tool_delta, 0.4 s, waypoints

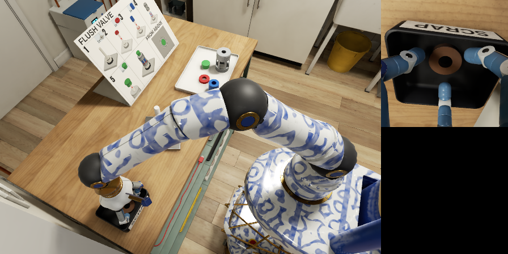R -213 727 203, -1 100 0, -75 -1 -66, 54, tips 0 -35 147, 30 18 146, -30 18 147. Base. Camera 761, -2 84 54, 100 3 0

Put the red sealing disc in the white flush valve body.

R498473420500501505501t500500500i500500500m500500500 B500500500
